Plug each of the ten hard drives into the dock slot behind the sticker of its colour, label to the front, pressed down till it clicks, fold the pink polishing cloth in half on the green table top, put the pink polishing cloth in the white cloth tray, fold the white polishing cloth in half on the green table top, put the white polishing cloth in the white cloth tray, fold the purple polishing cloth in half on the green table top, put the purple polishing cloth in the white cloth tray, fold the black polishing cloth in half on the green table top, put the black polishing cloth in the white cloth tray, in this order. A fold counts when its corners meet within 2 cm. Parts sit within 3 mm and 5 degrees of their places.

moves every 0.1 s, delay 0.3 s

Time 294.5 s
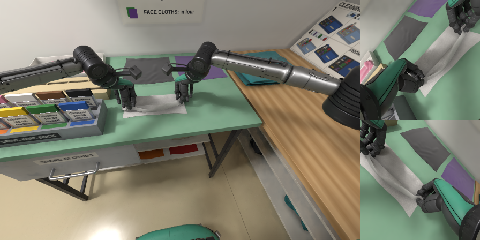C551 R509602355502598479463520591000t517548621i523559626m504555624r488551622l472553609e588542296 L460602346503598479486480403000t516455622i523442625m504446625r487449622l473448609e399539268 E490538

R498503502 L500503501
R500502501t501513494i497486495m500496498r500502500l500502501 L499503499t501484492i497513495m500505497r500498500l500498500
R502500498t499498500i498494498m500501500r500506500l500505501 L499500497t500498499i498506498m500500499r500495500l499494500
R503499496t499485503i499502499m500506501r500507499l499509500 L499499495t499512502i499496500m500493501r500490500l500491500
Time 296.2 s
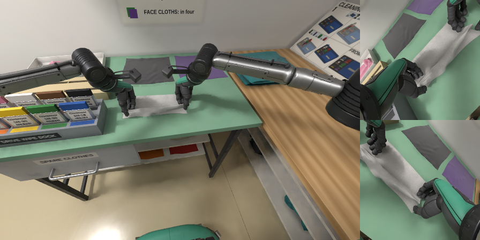C551 R510602352503598479464520591029t515524625i521569625m504569625r487569621l472571609e590543295 L460602343502598479486479403029t515475625i521431625m504431626r487430622l473429609e397539267 E490538

R497496508506500503500 L499498496t500501500i500499500m500498500r500498500l500499500
R497498511505500502500 L499499496t500506500i500495500m500494500r500494500l500495500
R497500513t501501500m500499500r500499500l500499500 L500499496t500501500i500499500m500499500r500499500l500499500
R498501513502500501500i500499500 L500499496t500507500i500493500m500494500r500494500l500494500
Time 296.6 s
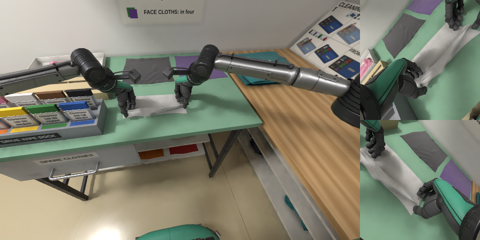C551 R509601355499599488463511592031t515524625i521570625m504570626r487570621l472572609e592542295 L459602342502598479486480403037t515479625i521427625m504427626r487426622l473425609e396539266 E490538

R498502511503500501500t500502500i500498500m500498500r500498500l500498500 L500499496t501501500i500499500m500499500r500499500l500499500
R499503509503500501500t500505499r500495500l500495500 L500499497t501506500i500494500m500494500r500494500l500494500
R499504506503500501500t500501500r500499500l500499500 L500499498t500506500i500495500m500495500r500495500l500494500
Rt500504499i500498499m500498499r500495500l500495500 Lr500495500l500495500
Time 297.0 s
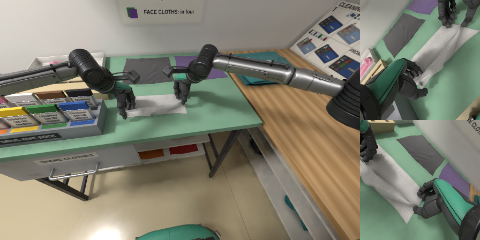C551 R508602360498600491463508592029t515525625i521569625m504569625r487569621l472571609e590543295 L459602340502598479487480403047t515484625i521422625m504422626r487422622l473420609e396539265 E490538

Rt500504499i500497499
R500500500t500503500i500499500
hold
Rt500499500
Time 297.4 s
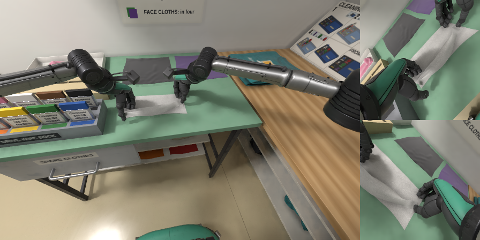C551 R508603362497600494463505593022t515529624i521566625m504567625r487564621l472566610e590543295 L459602340502598479486479403057t515489625i521417625m504418626r487417622l472414609e395539265 E490538

Rr500499500l500499500
Rt500499500
R499501499502500501500r500501500l500501500
R498502498503500502500t500499501m500500501r500503500l500503500
Rt500498501r500504500l500505500
R500500499t500495500i500503500m500503500r500507500l500507500
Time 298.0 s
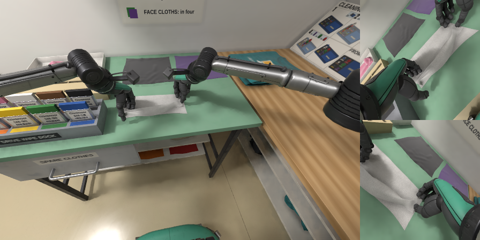C551 R507603362496600495463503593022t515529624i521567625m504566625r487563621l472565609e590544295 L459602340502598479486479403057t515490625i521417625m504417626r487417622l472414609e395539265 E490538

R501500498501501500500t500495500m500503500
R502501497501502500500i500501500m500502500r500503500l500502500
R502501496501502500500t500493500i500504500m500504500r500504500l500504500
R502500496i500503500m500503500r500503500l500503500 L500499499
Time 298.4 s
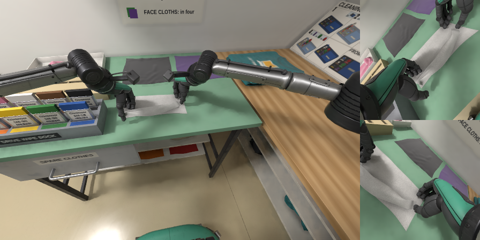C551 R507603361495600497463501593029t515525624i521569625m504569625r487570621l472572610e591544295 L459602340502598479486479403057t515490625i521417625m504417626r487417622l472414609e395539265 E490538

R501500495501501501500t500489500i500506500m500506500r500506500l501506500
R501500495502502501500t500493500i500503500m500503500r500503500l501503500
R502501496502502501500t500494500i500506500m500506500r500506500l500506500
R502501496t501500500i500503500m500503500r500503500l500503500
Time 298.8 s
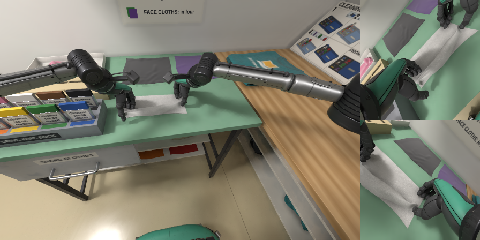C551 R508604360495600498465500594039t515518624i521573625m504573625r487574622l472576610e592544294 L459601340502598479486479403057t515490625i521417625m504417626r487417622l472414609e395539264 E490538

R502500496501501500500t500497500i500507500m500507500r500507500l500507500 L500500500
R501500496t500499500i500503500m500504500r500503500l500503500
R501500497500502500500t500494500i500507500m500509500r500507500l501504500
R502500497t500498500i500502500m500503500r500502500l500501499
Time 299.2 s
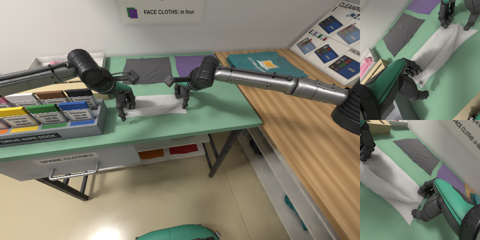C551 R508604358494600501467497594050t515514624i521579625m504579625r487579622l472582610e594545293 L459601340502598479486479403057t515490625i521417625m504417626r487417622l472414609e395539265 E490538

R502500496t500492500i500506500m500507500r500506500l500503500
R501500497500501500500t500493500m500505500
R501500498t500492500m500505500
Rl500503499
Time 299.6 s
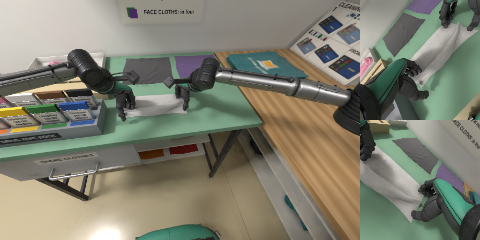C551 R509604356494600501469497595063t515508624i521586625m504587625r487586622l472587610e595545292 L459602340502598479486479403057t515490625i521417625m504417626r487417622l472414609e395539265 E490538

Rm500501500
Rm500499500
R500499500
R499497501497500499500t500500501
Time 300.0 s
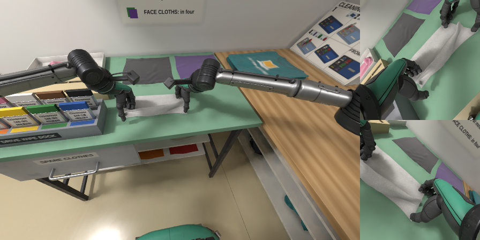C551 R509604356494600501470497595071t515503624i521588625m504590625r487588622l472590609e595545292 L459602340502598479486479403057t515490625i521417625m504417626r487417622l472414609e395539265 E490538

R497495502494500498500t500503500i500497500m500498500r500497500l500497501
R496494504493499498500t500505500m500495500
R495495504492498497500t500505499i500495500m500495500r500495500l500495500
R496496505493499497500t500504500i500496500m500495500r500496500l500496500
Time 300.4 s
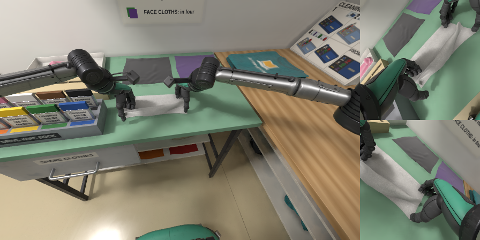C551 R508603357496600495469503595068t515505625i521586625m504588625r487587622l472589609e593544293 L459602340502598479486479403057t515490625i521417625m504417626r487417622l472414609e395539265 E490538

R497497504494499498500t500505500i500495500m500495500r500495500l500496500e489494506
R498498504496499499500t500505500i500495500m500495500r500495500l500496500
R498499504498498499500t500507500i500495500m500495500r500495500l500496500
R498500504t500505500i500495500m500495500r500495500l500496500
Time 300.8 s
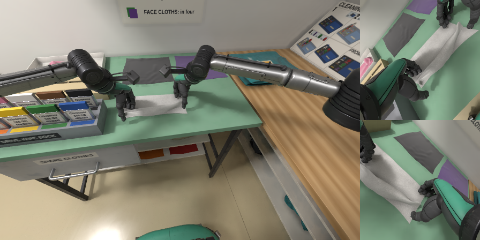C551 R507602358499599486468513594055t515511624i521580625m504581625r487581622l472583609e588543296 L459602340502598479486479403057t515490625i521417625m504417626r487417622l472414609e395539264 E490538

R498500504t500506500i500495500m500495500r500495500l500496500
R498501504500499500500i500495500m500495500r500495500l500496500
R499501504t500506500i500496500m500495500r500495500l500496500
R499502503502499501500t500504500i500496500m500495500r500495500l500496500
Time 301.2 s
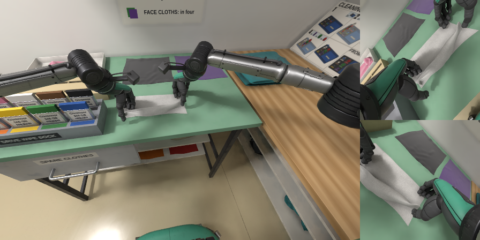C551 R507602360500599485466515593044t515517624i521575625m504576625r487576622l472578609e586542297 L459602340502598479486479403057t515490625i521417625m504417626r487417622l472414609e395539265 E490538

R500503502505499502500t500504500i500496500m500495500r500495500l500496500
R501504501508500503500t500504500i500496500m500496500l500495500
R501504499510500504500t500504500
R501504498509500504500t500504499i500498500r500497500l500495500
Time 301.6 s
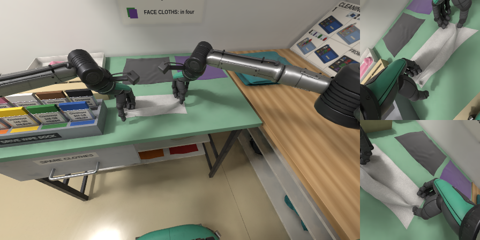C551 R506603361499599487465511593032t515522624i521569625m504569625r487569622l472573609e586543297 L459602340502598479486479403057t515490625i521417625m504417626r487417622l472414609e395539265 E490538

R500502498506500503500t501514496i499493498m500496499r500494500l500494500
R500502499t502522494i499489497m500494498
Rt501515496i500492498l500497500
R500501500t500504500i500498500m500497500r500497500l500497500
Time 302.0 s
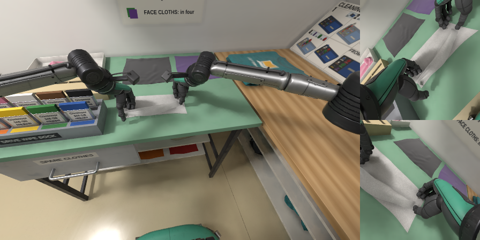C551 R506604362494600499465499594022t516528623i521565625m504566625r487565622l472567609e590545295 L459602340502598479486480403057t515490625i521417625m504417626r487417622l472414609e395539265 E490538

Rt499495502i500501501r500497500l500496500
Rt499493503i500502501r500497500
Rt499493502r500497500l501497500
Rt499494502i500501501m500500501
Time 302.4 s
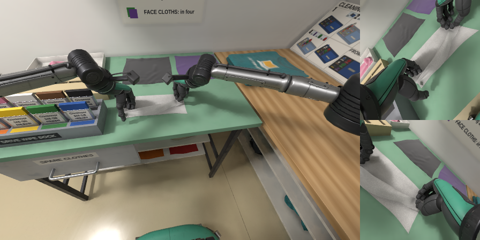C551 R506604361494600500465498594004t516541621i521558623m504561624r487560622l472562609e591545295 L459602340502598479486479403057t515490625i521417625m504417626r487417622l472414609e395539265 E490538

Rt499494502i500501501
Ri500501501r500499500l500499500
Rr500499500
Rr500499500l500499500
R501502499t500495501i500501500m500501500r500502500l499502500
R501502498i500502500m500502500r500505500l500504500
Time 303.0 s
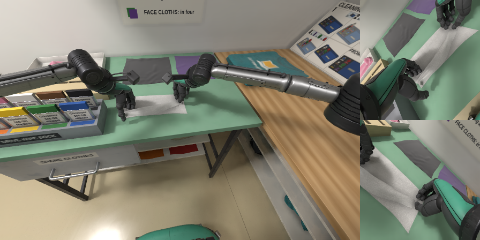C551 R506604361494600500465498594010t516535623i521561625m504561625r487556622l473558609e591545295 L459602340502598479486479403057t515490625i521417625m504417626r487417622l472414609e395539265 E490538

R501502496t499489501i500508500m500508500r500511500l500510500
R501502496501501500500t499494501i500503500m500503500r500507500l500507500
R501502496t499488502i500506500m500508501r500509500l500508500
R502503495501501500500i500502500m500502500r500503500l500504500
R502503495500501500500t500482502i500507500m500507500r500507500l500508500
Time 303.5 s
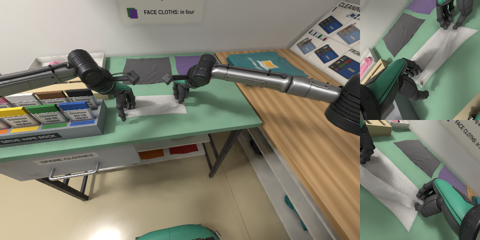C551 R506604361494600500465497594019t515532623i521566625m504566625r487565622l472567610e591545294 L459602340502598479486479403057t515490625i521417625m504417626r487417622l472414609e395539265 E490538

R502503495500501500500t500475501i500511500m500512500r500511500l500511500
Rt500472500i500510500l500510500
Rt500475499m500509500r500506500
Rt499481499m500502500
